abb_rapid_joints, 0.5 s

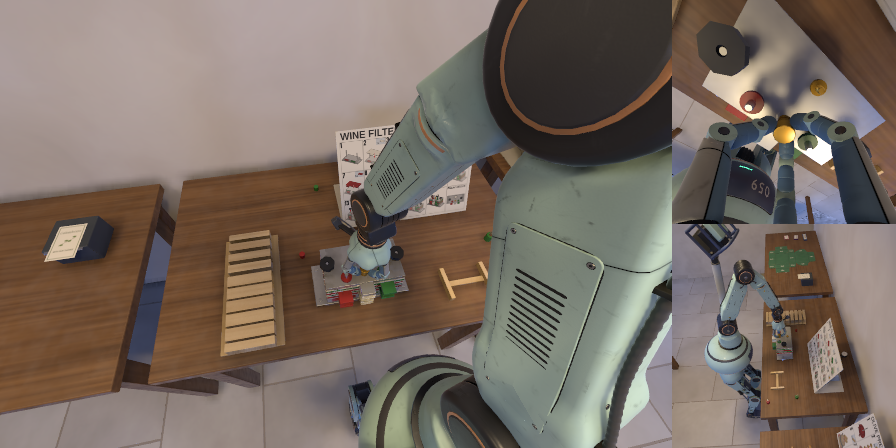R joints -14 16 139 -3 20 96, 306 79 137, 0 0 -100, 18 -98 0, 19, tips 0 -17 146, 17 6 146, -13 11 145. Torso joints 314. Base. Head -10 56. Camera 39 198 754, 55 -10 -83, -17 -98 0
MoveAbsJ [-14.1,16.1,138.7,-3.0,20.5,96.4], vmax, fine, tool0;
g_MoveTo 19.1;
Set_thumb [0.0,-17.3,145.5];
Set_index [16.9,6.4,145.9];
Set_middle [-13.2,11.2,145.4];
Set_torso [313.6];
Set_base [0.0,0.0,0.0];
Set_head [-10.0,56.1];

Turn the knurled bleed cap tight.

MoveAbsJ [-14.2,16.0,138.6,-3.1,20.6,104.9], vmax, fine, tool0;
g_MoveTo 4.2;
Set_thumb [0.0,-8.5,141.4];
Set_index [0.1,6.6,138.9];
Set_middle [-5.5,-2.5,138.4];
Set_base [0.0,-0.1,0.0];
